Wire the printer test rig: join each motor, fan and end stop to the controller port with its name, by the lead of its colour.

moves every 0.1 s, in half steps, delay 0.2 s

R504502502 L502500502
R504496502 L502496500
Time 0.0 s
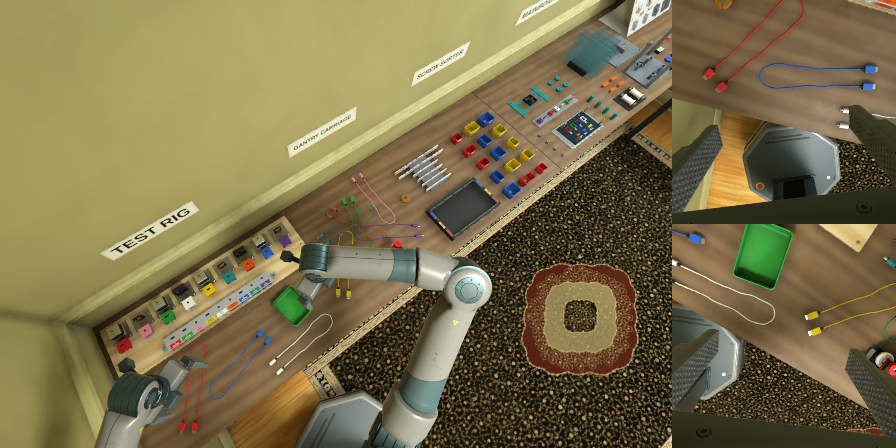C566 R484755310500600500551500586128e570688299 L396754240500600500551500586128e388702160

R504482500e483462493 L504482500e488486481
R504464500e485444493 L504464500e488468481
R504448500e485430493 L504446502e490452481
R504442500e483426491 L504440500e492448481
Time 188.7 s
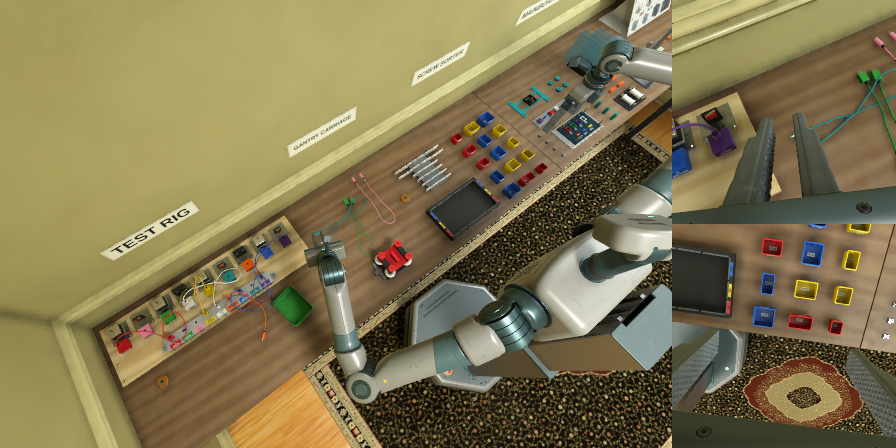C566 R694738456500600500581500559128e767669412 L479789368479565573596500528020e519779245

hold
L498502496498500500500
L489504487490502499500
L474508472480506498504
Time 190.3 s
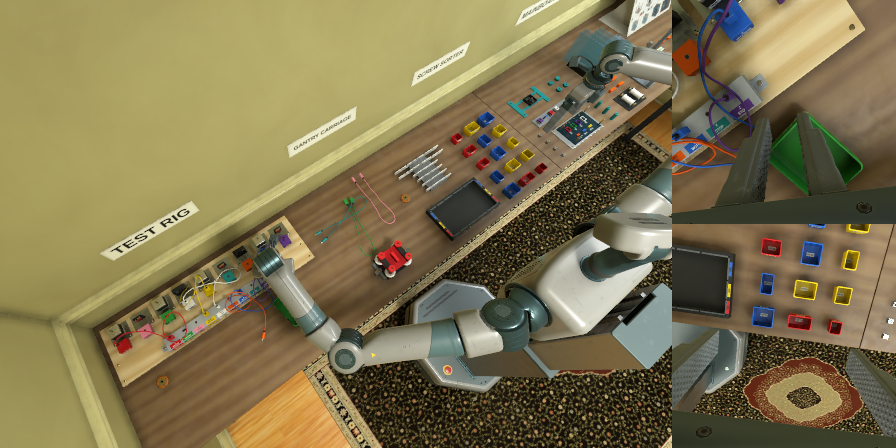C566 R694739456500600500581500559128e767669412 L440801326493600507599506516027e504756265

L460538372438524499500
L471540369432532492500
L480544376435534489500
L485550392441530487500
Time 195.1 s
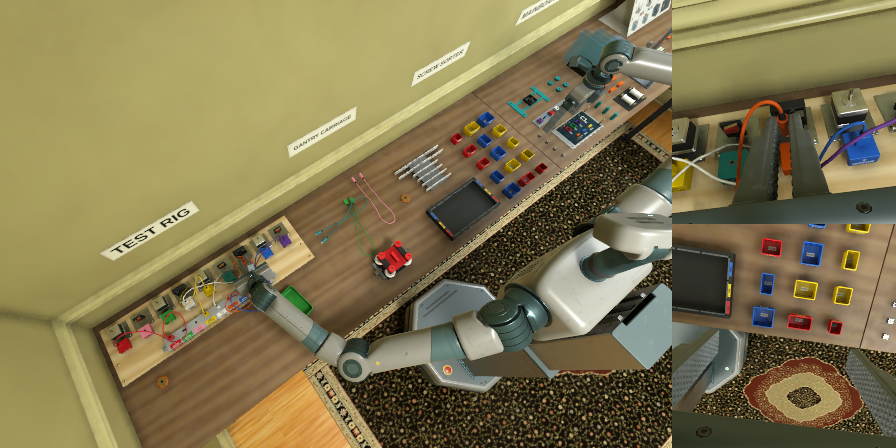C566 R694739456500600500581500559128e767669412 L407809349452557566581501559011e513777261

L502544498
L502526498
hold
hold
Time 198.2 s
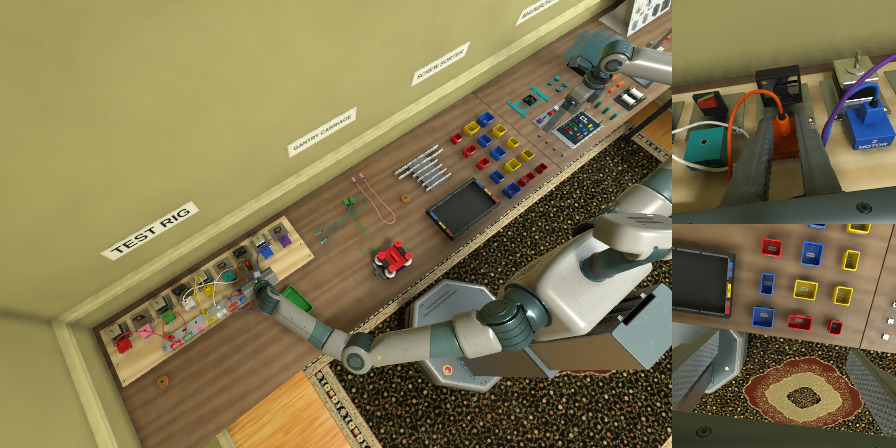C566 R694739456500600500581500559128e767669412 L407824350451556567580500559024e516783264

L502498498
L504494494
L509486487
L518470477
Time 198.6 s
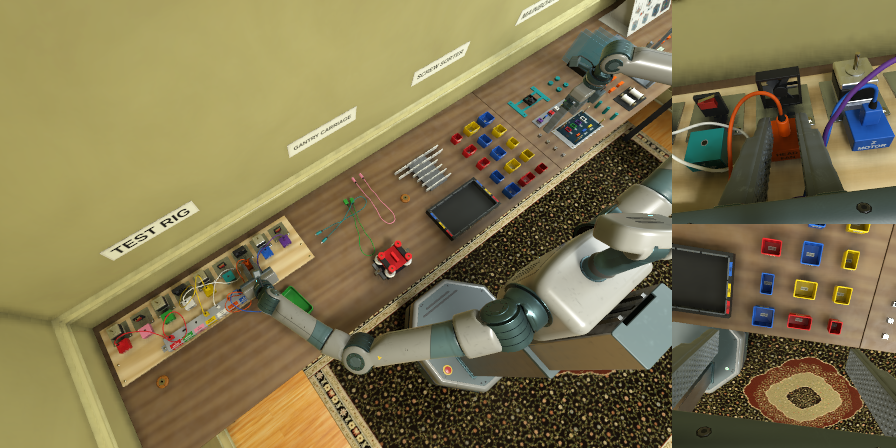C566 R694739456500600500581500559128e767669412 L408824350451556567580500559024e516783264

L525456468
L529434466498502502500e498464430
L535422471492502503500
L549422488477506508500
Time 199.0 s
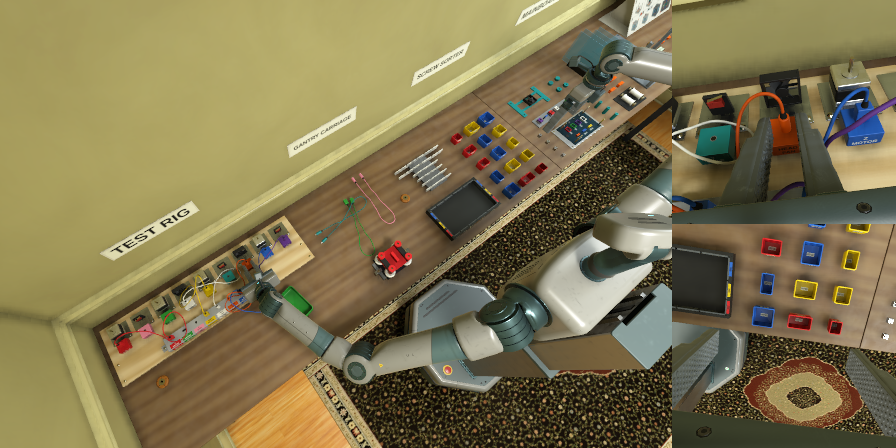C566 R694739456500600500581500559128e767669412 L411816345450556566580501559024e516780254

L567432510461510515503
L586448533440516521503
L599462546424518524500
L604474555414522525500
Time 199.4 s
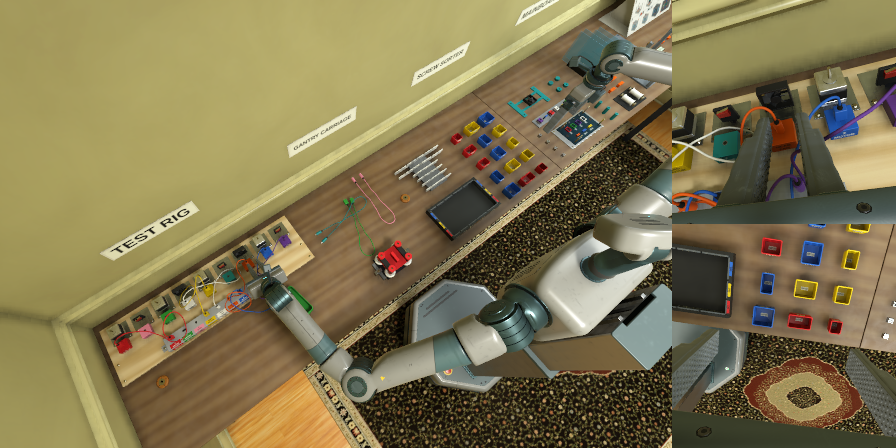C566 R694738456500600500581500559128e767669412 L422804346449565556583520553027e514770246

L606482557410524523500
L608494559408528519500
L608504559407528514500
L609512561405530508500
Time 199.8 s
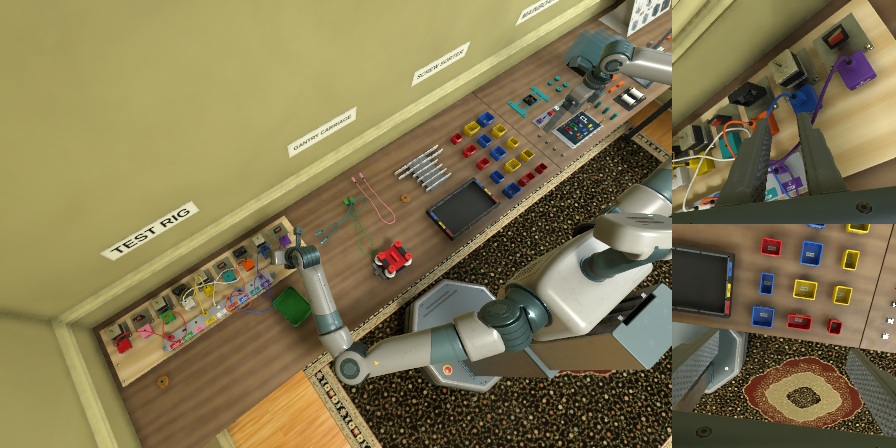C566 R694739456500600500581500559128e767669412 L438801354444578528583550526027e510767256

L608516559407528502500
L590514550422524500500
L571514538440518497500
L556514529452514496500
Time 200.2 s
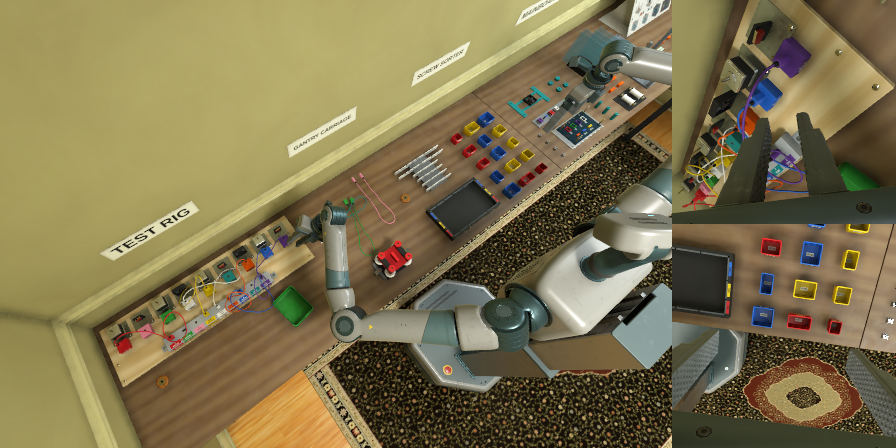C566 R694739456500600500581500559128e767669412 L458803366441580489580555475027e508767291

L552516528456512494500e509468587
L554518529456512494500e501432588
L556520531452512492500e502410595
L558522529451512490500e513412605
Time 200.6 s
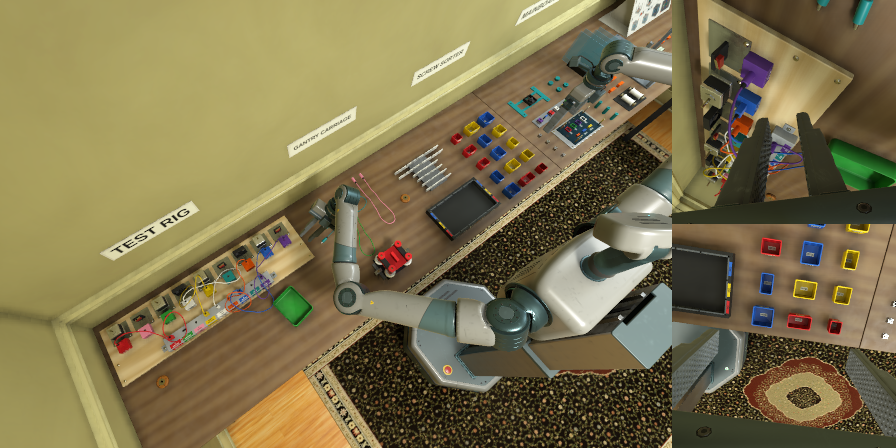C566 R694739456500600500581500559128e767669412 L468805372442576471578542454027e509762307

L560526529449512490500e530428619
L566536531445514487500e550450629
L567548536443512485500e573474640
L554560529453510486500e573494616
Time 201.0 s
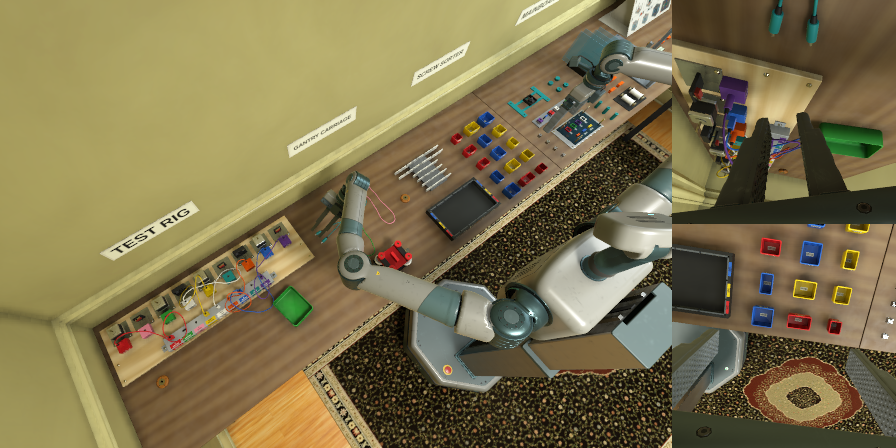C566 R694739456500600500581500559128e767669412 L479810378443566452576520438027e514749327

L535564519471506492500e561504585
L516558505e538508549
L504544498e520506524
L500526496e509504511
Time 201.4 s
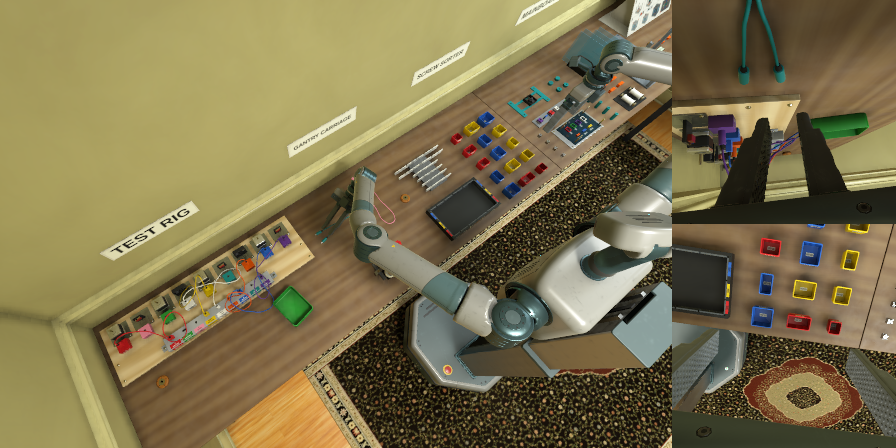C566 R695739457500600500581500559128e767669412 L486820382444557440573501432027e523749342

hold
hold
hold
hold
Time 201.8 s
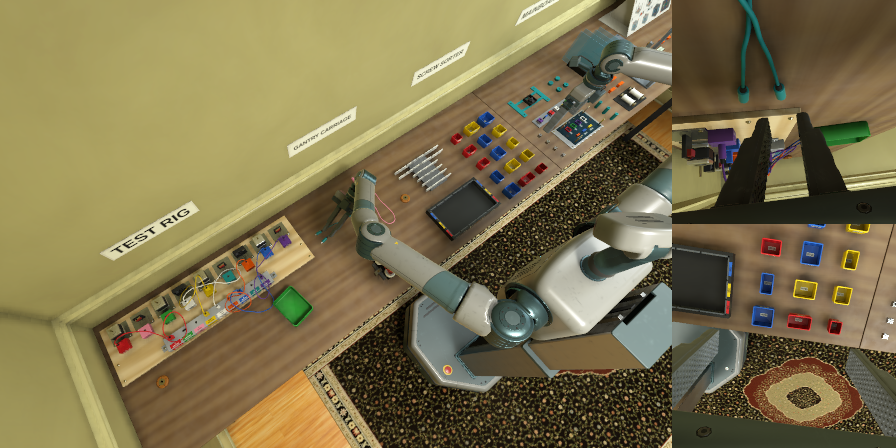C566 R694739456500600500581500559128e767669412 L487824382444557440573500432027e525750345

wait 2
L498502496
hold
L498502496
hold
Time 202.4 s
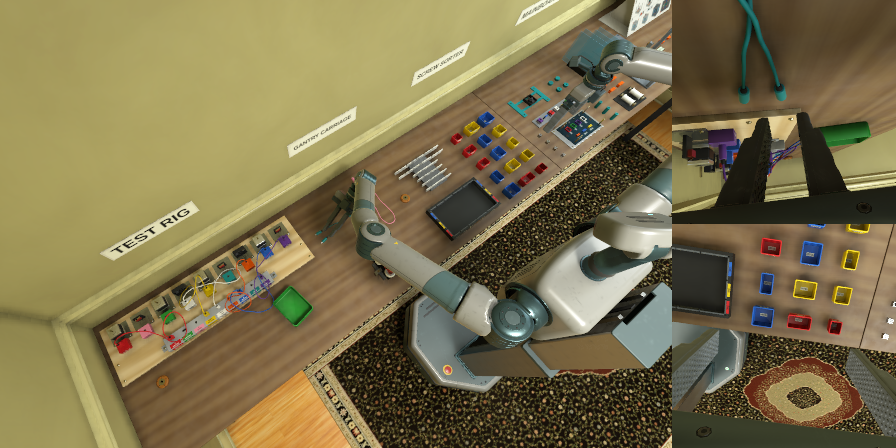C566 R694739456500600500581500559128e767669412 L486824382444558440573500432027e525750345

hold
L497510494
L493518491
L487532485498500500500
L485538483
L487538483
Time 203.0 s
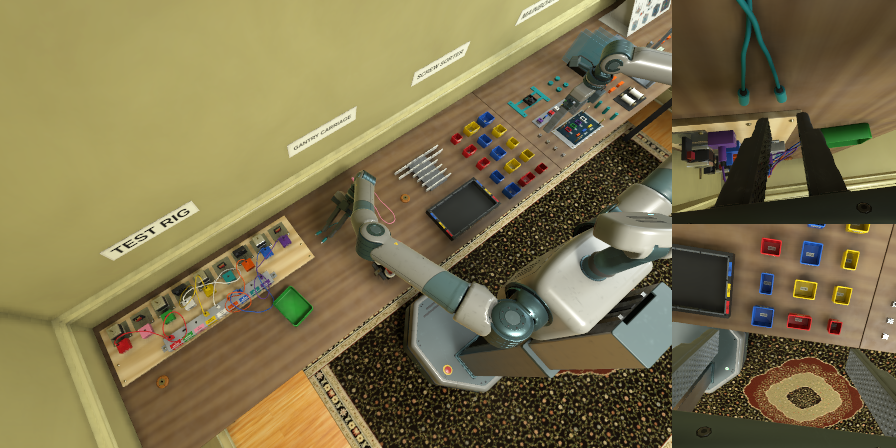C566 R695739456500600500581500559128e767669412 L486826381444558440573500432027e525751344

L491532489
L493522491
L497516494
hold
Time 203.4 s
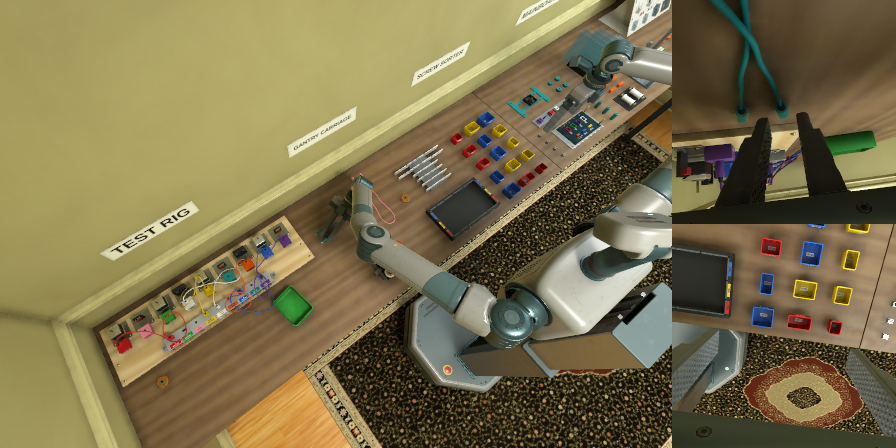C566 R694739456500600500581500559128e767669412 L483832379444557440573500432027e526755344

L498504496500500500473
hold
L500502498
hold
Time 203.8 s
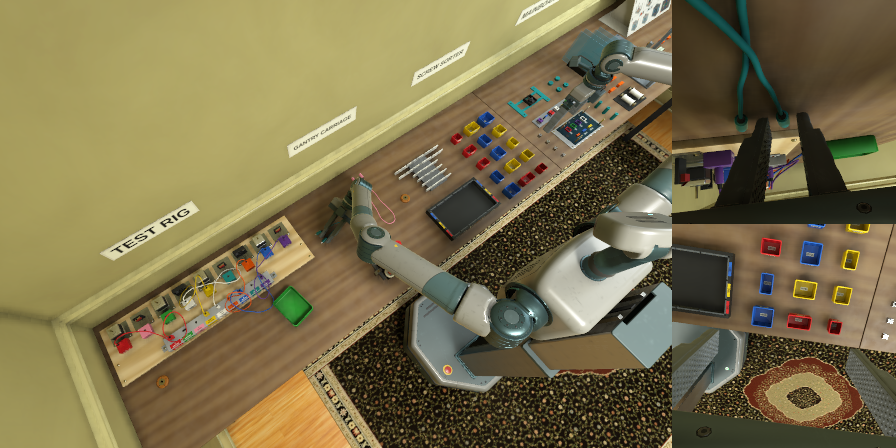C566 R695739456500600500581500559128e767669412 L483833379444557440573500432012e526756344

L500500498
L500490498
L500476498502500498500
L502454500
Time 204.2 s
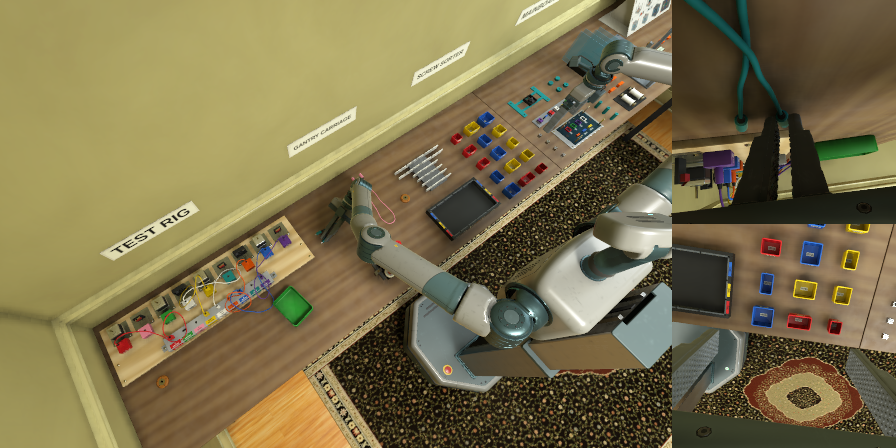C566 R694739456500600500581500559128e767669412 L483833379444557440573499432011e526756344

L506434502506500497500e478436494
L515416513513500493500e475410492
L524404524521500490500e473390488
L535398533529498484500e472392478
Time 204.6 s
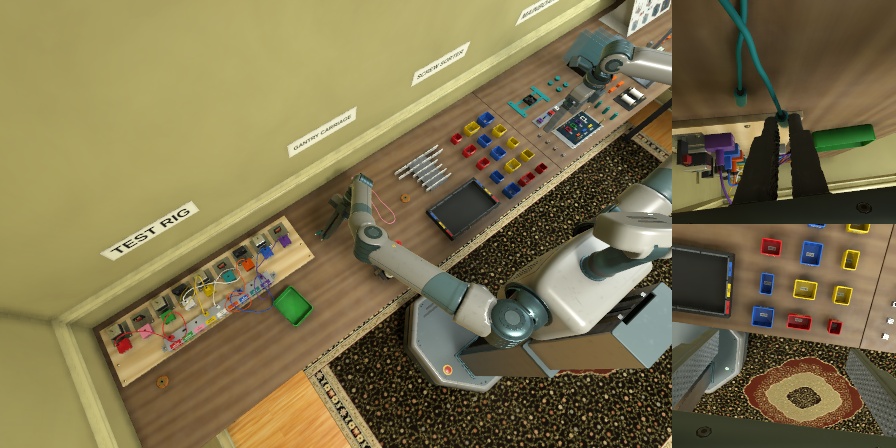C566 R694739456500600500581500559128e767669412 L484822380445560442573501431011e522745342

Re494496503 L543396542534498481500e476390474
L544394546538500479500e479392466
L546394546538500479500e483404464
L544394546538500479500e485420465
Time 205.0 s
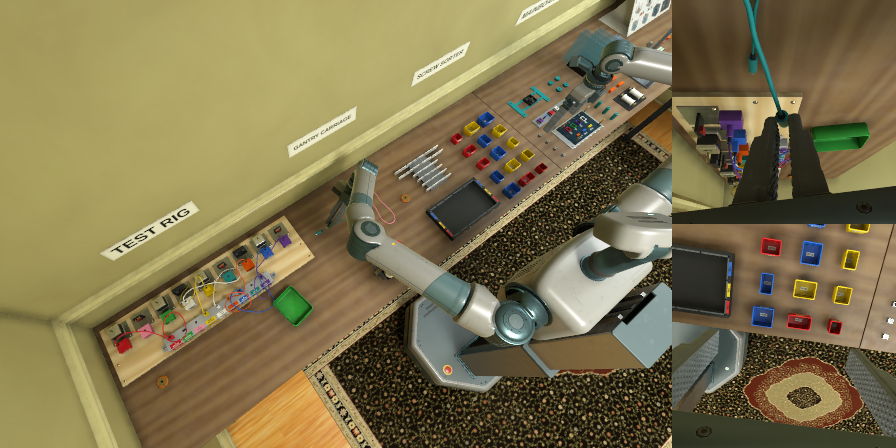C566 R694739456500600500581500559128e767669412 L491803388452575456573507432011e517726337

L544394546538500479500
L544394546538498479500
L543394542540498479500
L539390533542496481500
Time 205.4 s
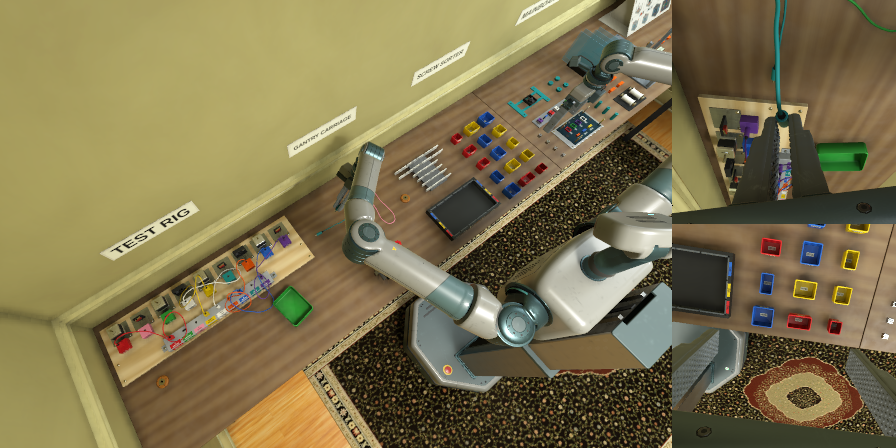C566 R694739456500600500581500559128e767669412 L499784396462589475574514435011e514713329

L534386525545494484500e483452440
L531382517548492482500e482454430
L529378510550490482500
L528378506550488480500
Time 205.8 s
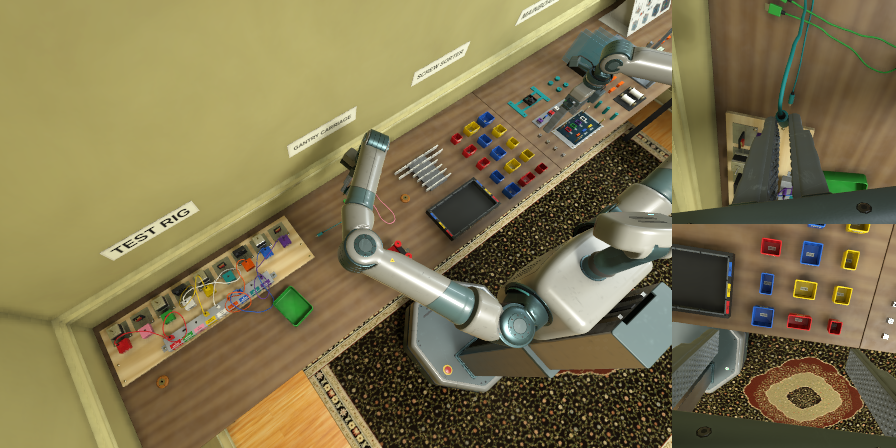C566 R694739456500600500581500559128e767669412 L506763402472596500578523442011e511704318

L528378506550488480500
L527378508548488478500
L527378508548488478500
L527378508548490478500
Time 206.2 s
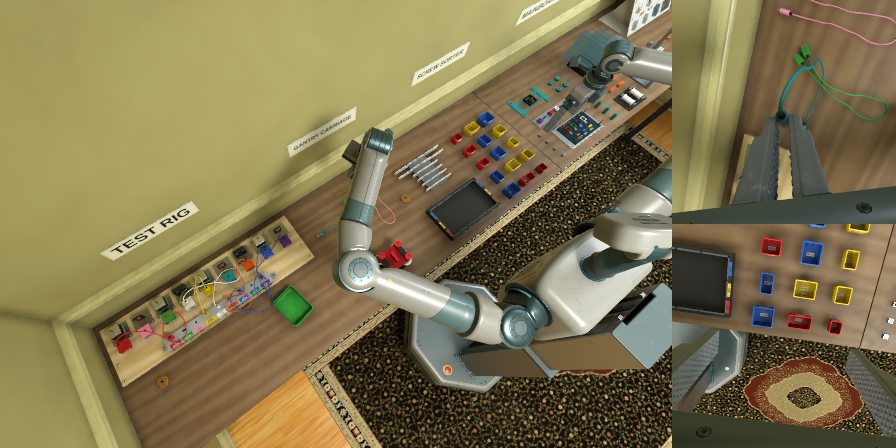C566 R694739456500600500581500559128e767669412 L510744404481595525584528454011e508701307

L527378508548490476500
L527376508548490474500
L527378508546490474500
L529378508546492474500
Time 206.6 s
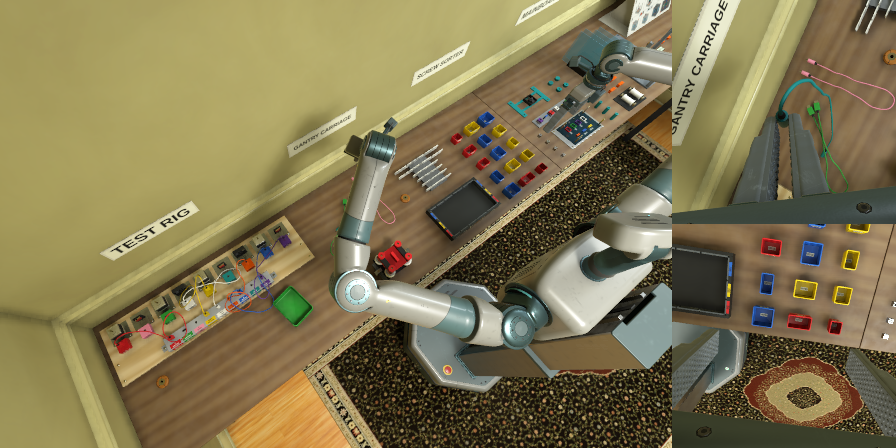C566 R694739456500600500581500559128e767669412 L516719406493584554592526471011e506699294

L529380508546494474500e497496464
L528382506544494472500
L526388506542496473500
L520412504534496479500
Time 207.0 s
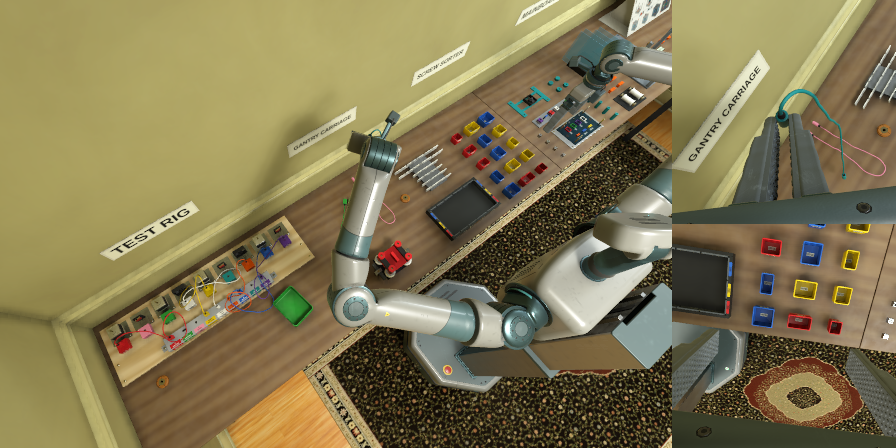C566 R694739456500600500581500559128e767669412 L520700408501569573596519481011e505699288

L514438503525498484500
L508468501
hold
hold
